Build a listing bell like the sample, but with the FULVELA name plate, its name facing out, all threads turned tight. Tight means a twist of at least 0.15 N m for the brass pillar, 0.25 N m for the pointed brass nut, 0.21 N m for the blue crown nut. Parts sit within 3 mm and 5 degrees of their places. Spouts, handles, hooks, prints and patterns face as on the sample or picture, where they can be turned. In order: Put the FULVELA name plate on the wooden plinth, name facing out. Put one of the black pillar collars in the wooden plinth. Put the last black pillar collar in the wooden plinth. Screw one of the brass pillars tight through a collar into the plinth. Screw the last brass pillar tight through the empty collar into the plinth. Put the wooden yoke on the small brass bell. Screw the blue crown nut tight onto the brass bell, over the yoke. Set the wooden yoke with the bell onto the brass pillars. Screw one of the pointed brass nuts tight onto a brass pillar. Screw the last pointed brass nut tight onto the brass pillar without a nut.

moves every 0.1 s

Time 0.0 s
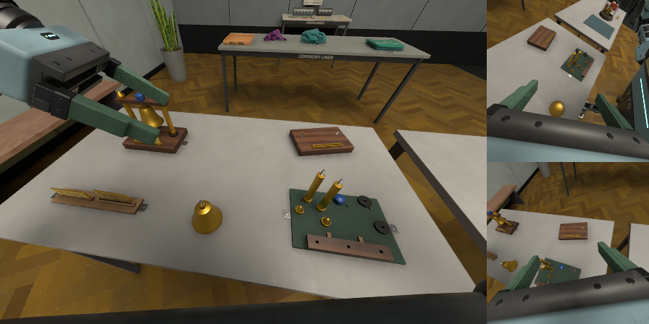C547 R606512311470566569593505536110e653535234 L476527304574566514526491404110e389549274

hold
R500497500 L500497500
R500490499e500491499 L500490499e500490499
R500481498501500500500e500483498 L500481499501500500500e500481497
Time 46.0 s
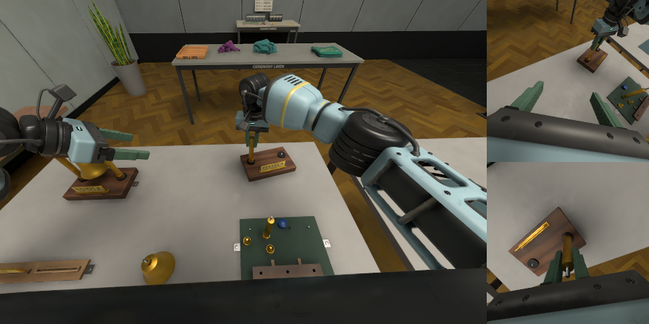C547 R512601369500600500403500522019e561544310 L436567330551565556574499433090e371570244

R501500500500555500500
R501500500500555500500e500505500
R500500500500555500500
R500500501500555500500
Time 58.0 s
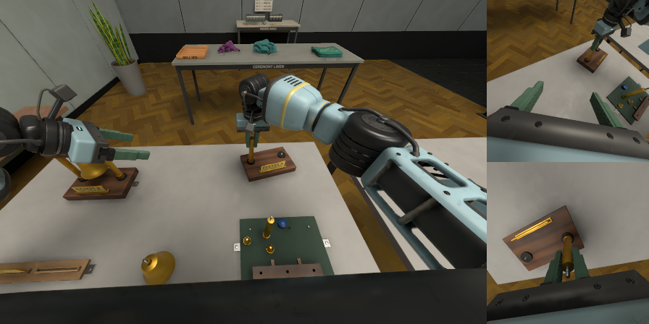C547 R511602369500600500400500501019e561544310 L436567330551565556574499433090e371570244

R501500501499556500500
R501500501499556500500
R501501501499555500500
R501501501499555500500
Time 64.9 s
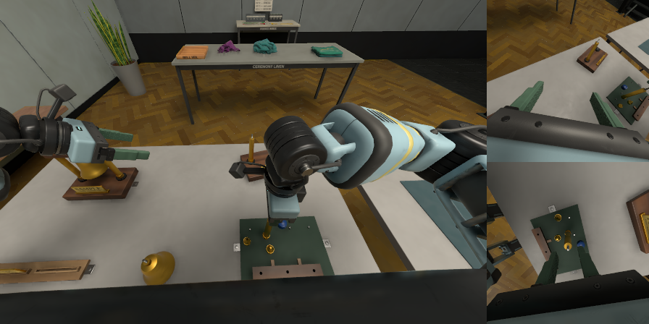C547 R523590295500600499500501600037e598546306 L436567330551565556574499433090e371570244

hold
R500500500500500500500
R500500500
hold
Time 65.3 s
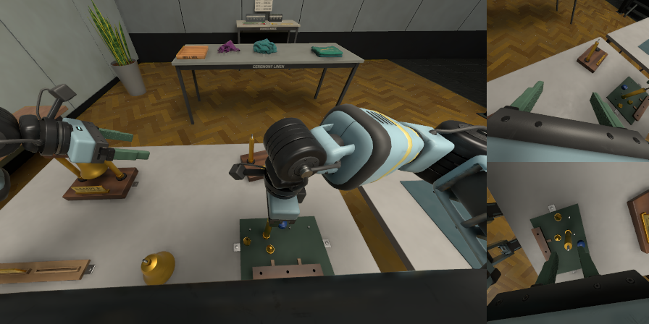C547 R523590295500600499500501600037e598546306 L436567330551565556574499433090e371570244

hold
R500509501
R500519501
R501529500500500501500
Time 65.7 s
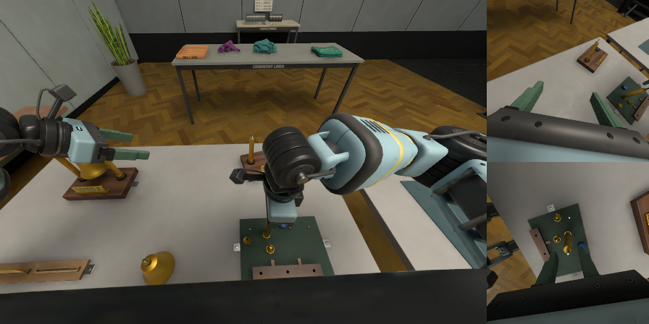C547 R523596295500600499500501600037e598548305 L436567330551565556574499433090e371570244

R501533500e505516496
R501530500
R500523501
R499513500
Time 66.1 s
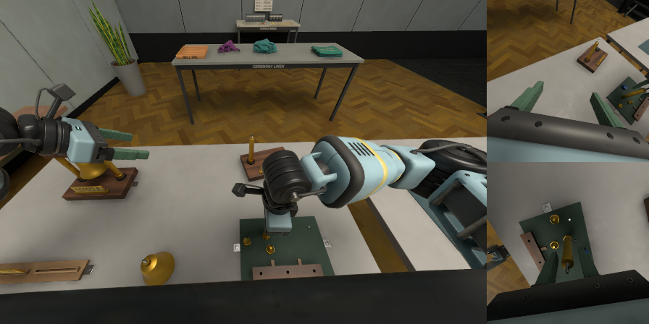C547 R523607295500600499500501600037e600554304 L436567330551565556574499433090e371570244

hold
hold
R500499500500500500476
hold
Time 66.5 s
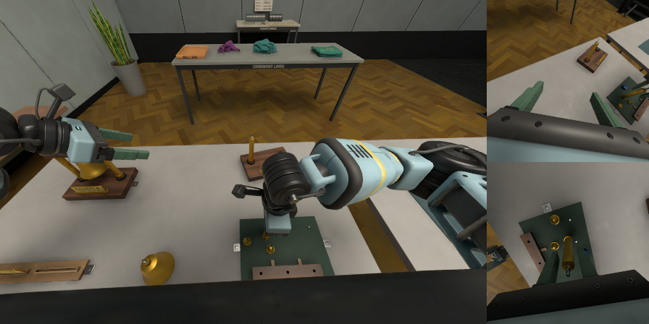C547 R523608295500600499500501600028e600555304 L436567330551565556574499433090e371570244

hold
hold
hold
hold
R500491500
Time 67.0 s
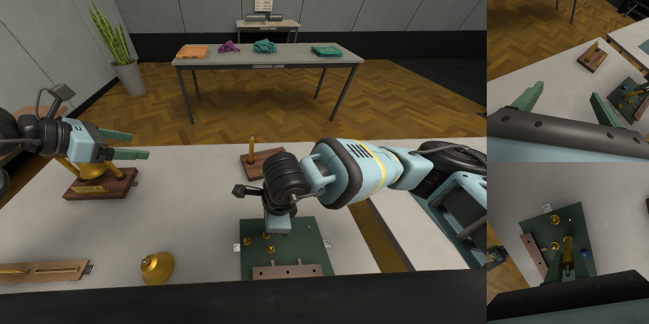C547 R523607295500600499500501600019e600555304 L436567330551565556574499433090e371570244

R501480503500499500500
R504469514500492500500
R508464528500484500500
R512465542500476500500
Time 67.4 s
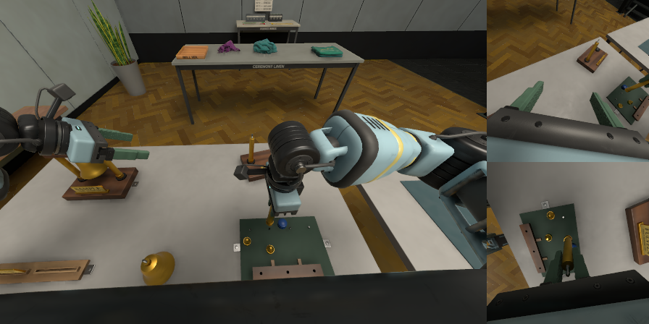C547 R525594304500600499484501599019e602548304 L436567330551565556574499433090e371570244

R514471552500470500500
R516476558501467500500
R516481559501466500500
R516485559501466500500
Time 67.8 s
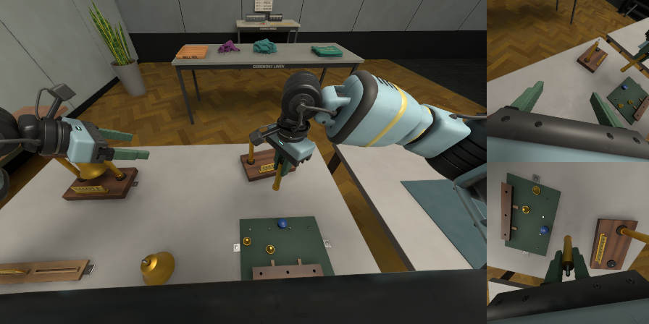C547 R531585329500600499439501579019e604542304 L436567330551565556574499433090e371570244

R516490559501466500500e491489504
R515495559501466500500
R515499559501466499500
R515503557501468499500
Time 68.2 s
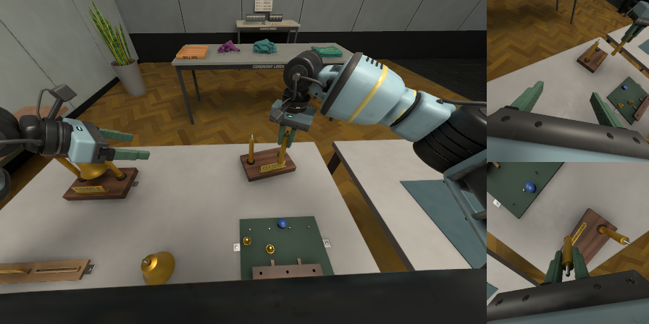C547 R538584355500600499408500540019e598539306 L436567330551565556574499433090e371570244

R515505555501469500500
R514508550501472500500
R511508543501476499500
R509508537501479499500
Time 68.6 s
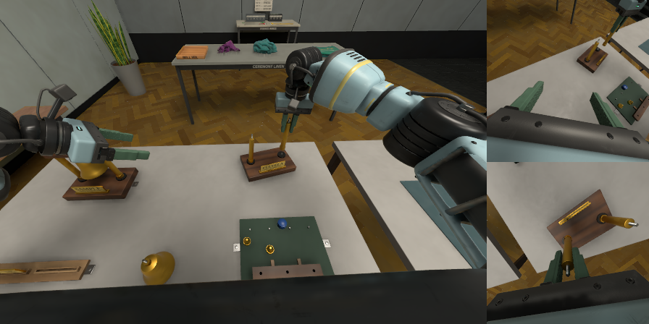C547 R543587375500600499400500502019e585538310 L436567330551565556574499433090e371570244

R506509528501484499500
R504509518501490499500
R502506509501495500500
R500502503501498500500
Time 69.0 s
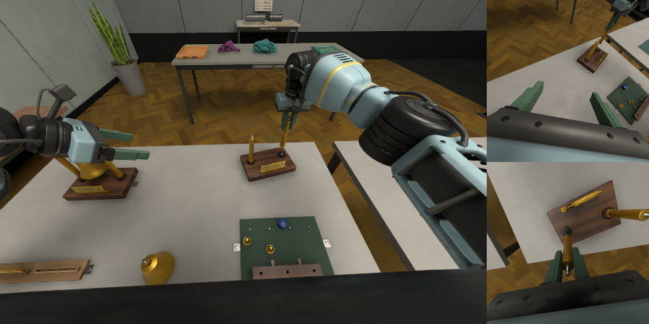C547 R545590382500600500401500489019e574538311 L436567330551565556574499433090e371570244

R500500501
R500500500
hold
hold
hold
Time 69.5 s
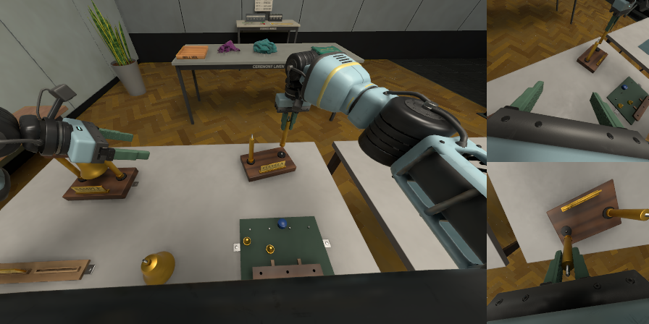C547 R545590382500600500401500488019e573538311 L436567330551565556574499433090e371570244

R501505497
R501511494
R502516493
R501515494499500500500
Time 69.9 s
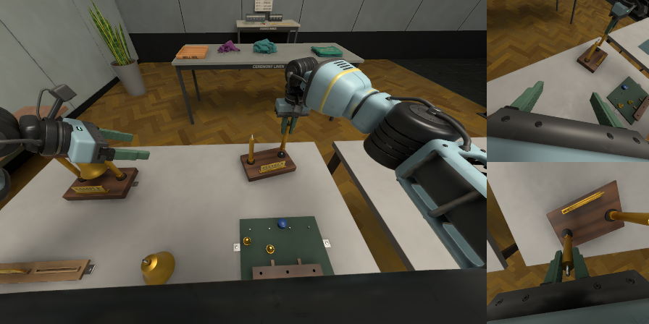C547 R545595380500600500401500488019e578541310 L436567330551565556574499433090e371570244

R500512497
R499509499
R500506500
R500504500
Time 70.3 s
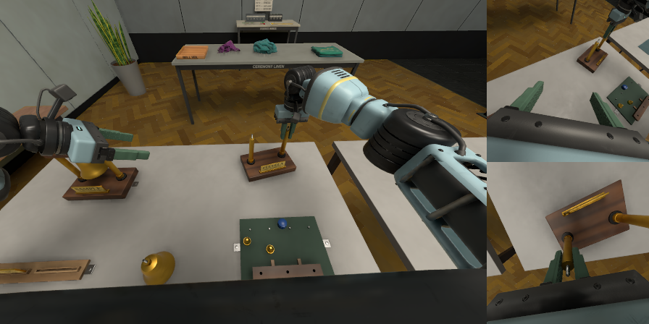C547 R546599380501600499401501488019e578543310 L436567330551565556574499433090e371570244

R500503500
hold
hold
hold
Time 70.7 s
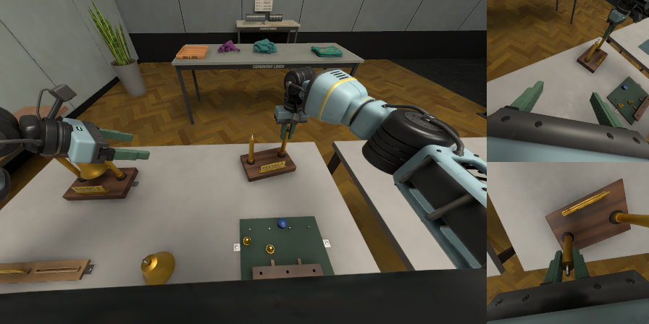C547 R546600380501600499401501488019e578543310 L436567330551565556574499433090e371570244

hold
hold
R500500499500523500507
R500501499500546500500
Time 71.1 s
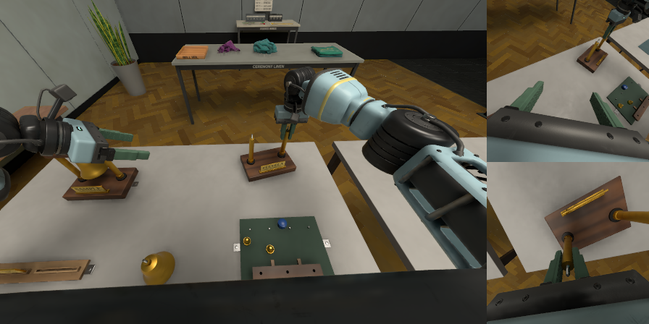C547 R546600380501600499400501502019e578543310 L436567330551565556574499433090e371570244

R500501499500554500500
R500501499500555499500
R500501499500556499500
R500501499500556499500
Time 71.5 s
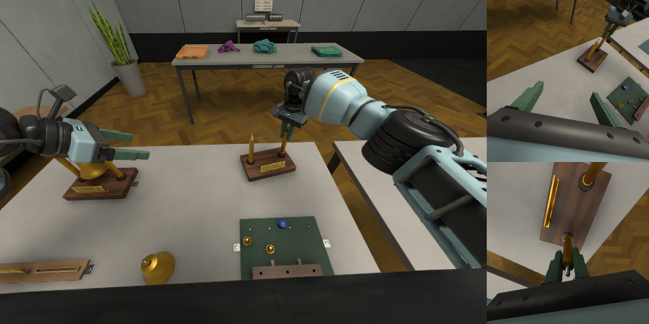C547 R546600380500600499433501574019e578544310 L436567330551565556574499433090e371570244

R500501499500556499500
R500501499500556499500
R500501499499556499500
R500501498499556499500
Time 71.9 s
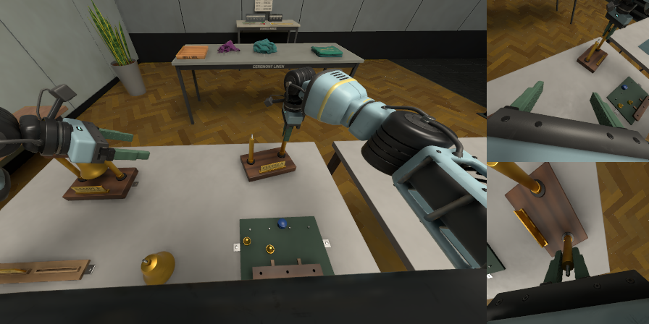C547 R545600380500600499510500599019e578544310 L436567330551565556574499433090e371570244

R500501498499555499500
R500501498499555499500
R500501498499555499500
R500501498499556500500
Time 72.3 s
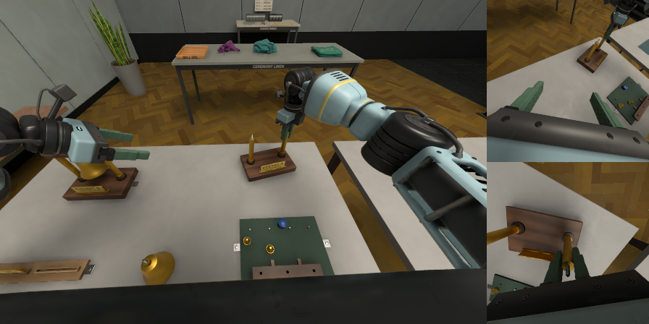C547 R546600380501600500580500560019e578544310 L436567330551565556574499433090e371570244

R500501498499555500500
R500501498499555500500
R500501498499556500500
R500501498499556500500
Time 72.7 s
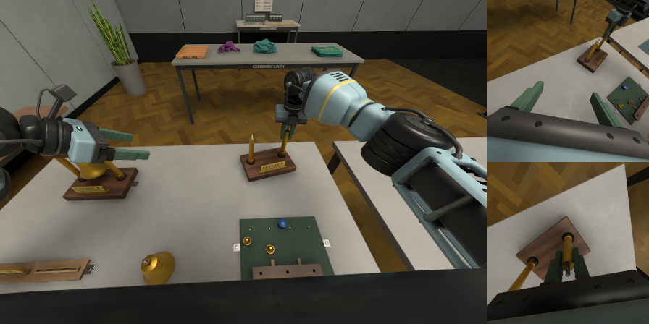C547 R546600380501600500598499481019e578545310 L436567330551565556574499433090e371570243

R500501498499555500500
R500501498499555500500
R499501498499555500500
R499501498499555500500
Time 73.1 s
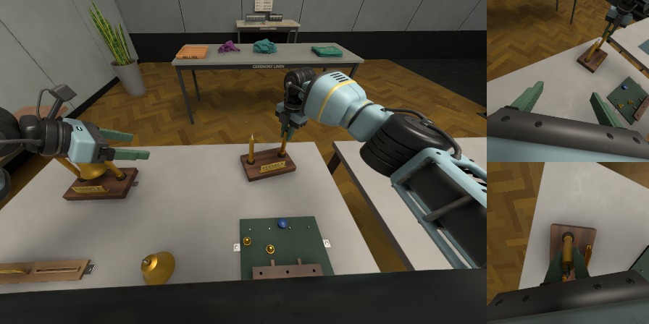C547 R546600380501600500552499415019e578545310 L436567330551565556574499433090e371570244

R499501498499555501500
R499501498499556501500
R499501499500556500500
R499501499500553500500
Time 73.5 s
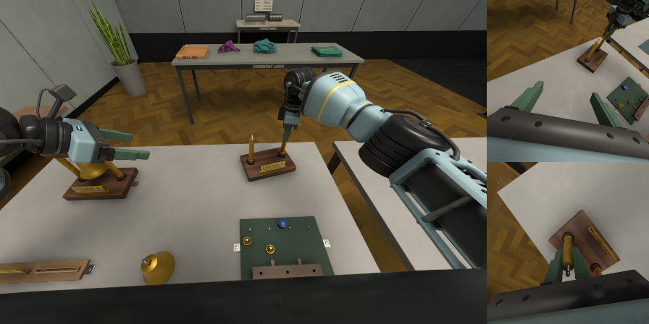C547 R546600380501600500472500404019e577546310 L436567330551565556574499433090e371570244

R500501499500543500500
R500501499500527500510
R500501499500494500509
R500501499500462501500
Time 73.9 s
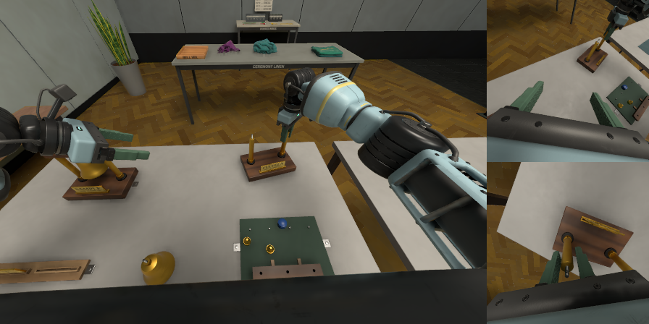C547 R546601380501600499442500419028e578546310 L436567330551565556574499433090e371570244

R500500500500448501500
R500500501500445500500
R499500500500445500500
R499500500500445500500
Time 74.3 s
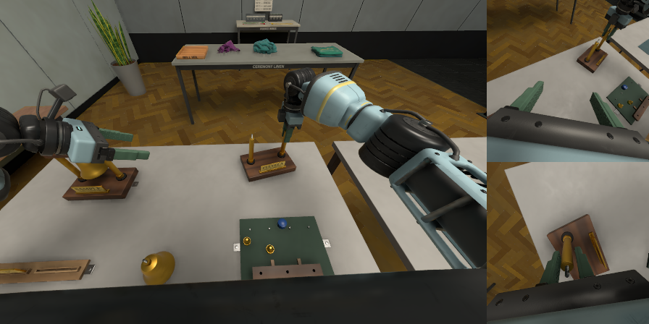C547 R545601380501600499518499402028e578546310 L436567330551565556574499433090e371570244

R501500500500445500500
R500500500500445500500
R500500500500445500500
R500500500500445501500
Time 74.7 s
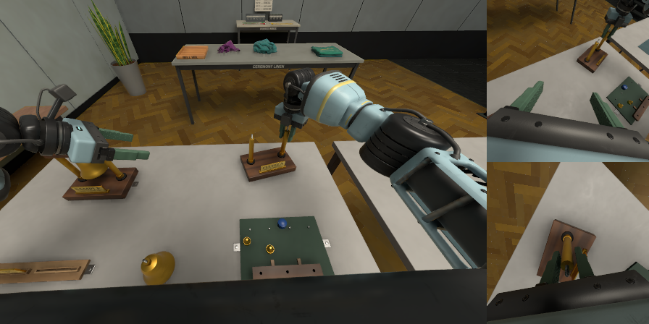C547 R546601380501600499585499447028e578545310 L436567330551565556574499433090e371570244

R500500500500445501500
R500500500500445500500
R500500500500445500500
R500500500500445500500
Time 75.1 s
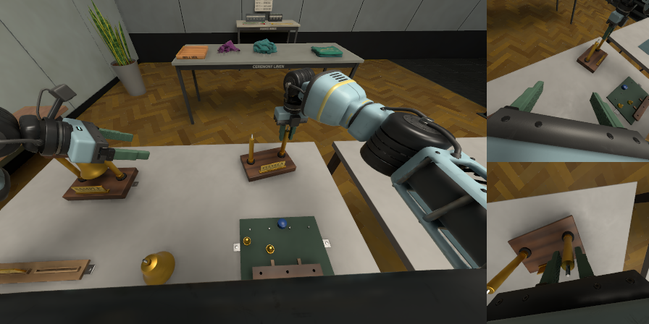C547 R546601380501600499596500527028e578545310 L436567330551565556574499433090e371570244

R500500500500445500500
R500500500500444500500
R500500500500445500500
R500500500500445501500
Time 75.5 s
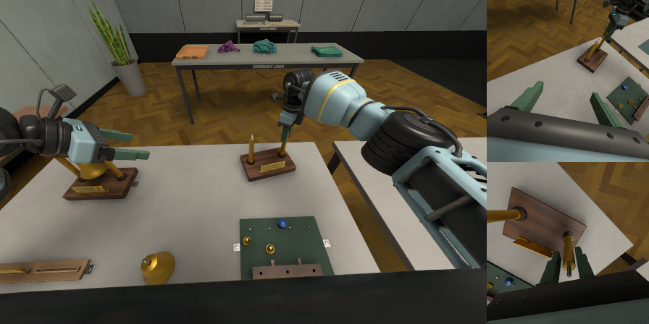C547 R546601380501600499545500589028e578544310 L436567330551565556574499433090e371570244

R500500500500445501500
R500500500500445500500
R500500500500445500500
R500500500500445500500
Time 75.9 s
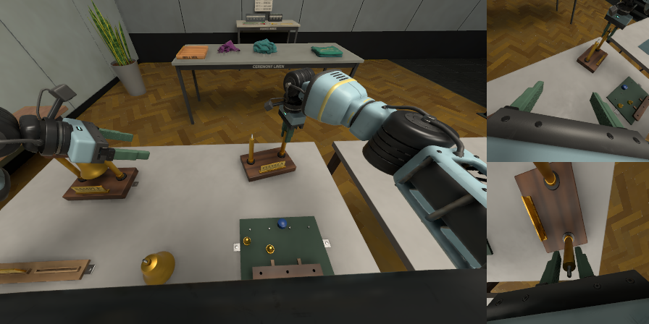C547 R545601380501600499464501593028e578544310 L436567330551565556574499433090e371570244

R500500500500445500500
R500500500500445500500
R500500500500445500500
R501500500500445500500
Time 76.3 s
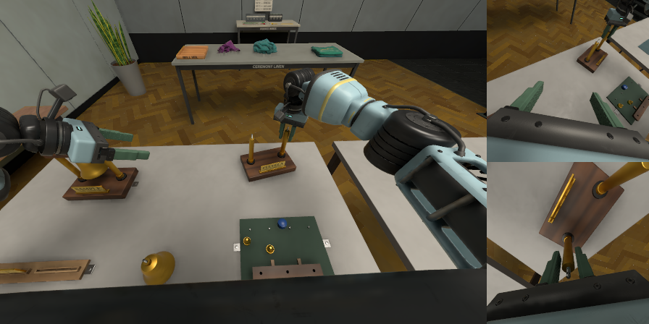C547 R545601380501600500407501536028e579543310 L436567330551565556574499433090e371570244

R501500500500448500500
R500500500500455500500
R500500500500472500500
hold
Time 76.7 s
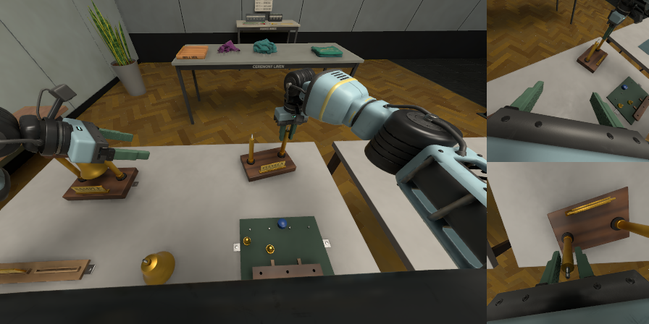C547 R546601380501600500403500477028e579543310 L436567330551565556574499433090e371570244

hold
hold
R500500500500523500488
R500500500500546500500
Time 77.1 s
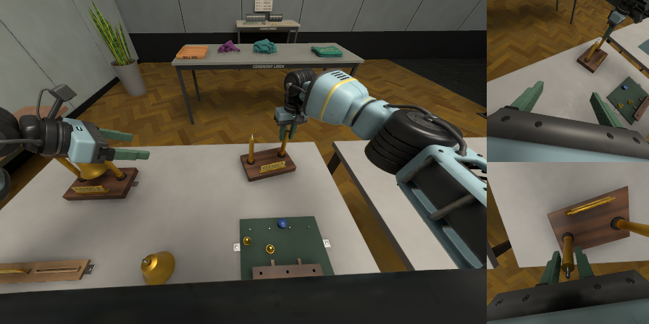C547 R546601380501600500401501486025e579543310 L436567330551565556574499433090e371570244

R500500500499554500500
R500500500499555500500
R500500500500556500500
R501500500500555500500
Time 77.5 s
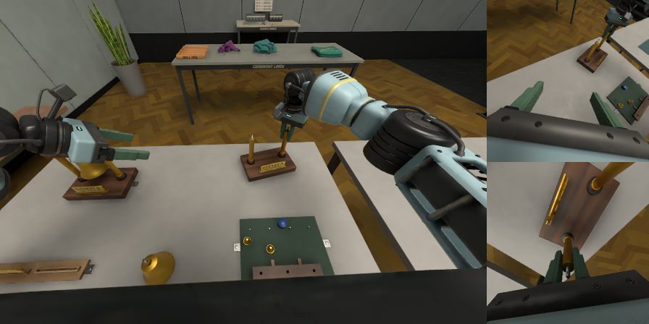C547 R545601380501600500423501564019e579543310 L436567330551565556574499433090e371570244

R501500500500555500500
R501500500500556500500
R501500499500555500500
R501500499500555500500
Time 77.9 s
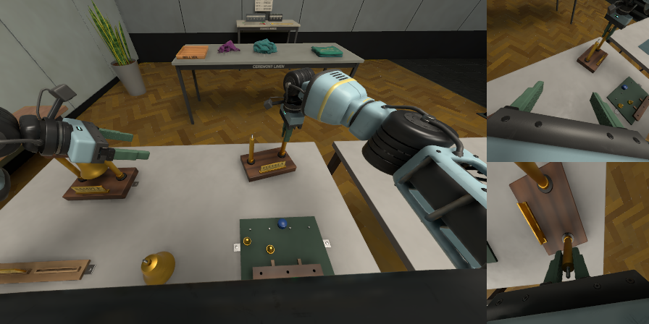C547 R545601380501600500495500600019e578544310 L436567330551565556574499433090e371570243

R501500499500555500500
R501500498500555500500
R501500498500555500500
R501500498499555500500
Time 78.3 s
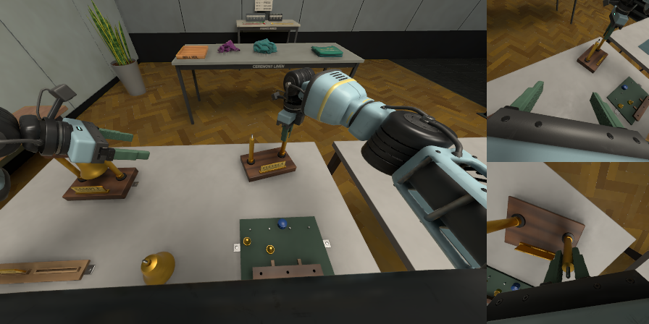C547 R545601380501600500570500571019e578544310 L436567330551565556574499433090e371570243

R501500497499555500500
R501500497500556500500
R500500497500555500500
R500501497499555500500
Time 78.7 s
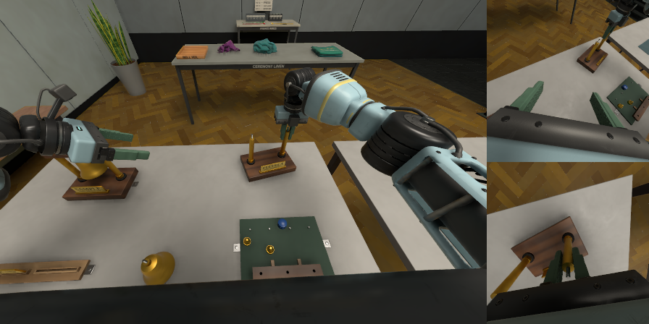C547 R546601380501600500600499496019e578544310 L436567330551565556574499433090e371570243

R500501497499555500500
R499500497500555500500
R499500497500555500500
R499500497500555500500
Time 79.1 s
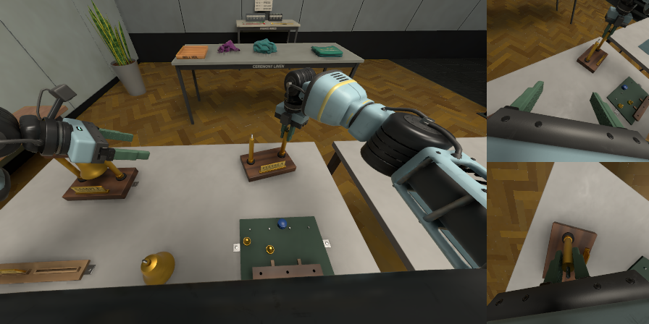C547 R546601380501600499564499423019e578545310 L436567330551565556574499433090e371570243

R498500497500555500500
R498500498500554500500e499506500
R498500498500554500500
R498500498500554500500
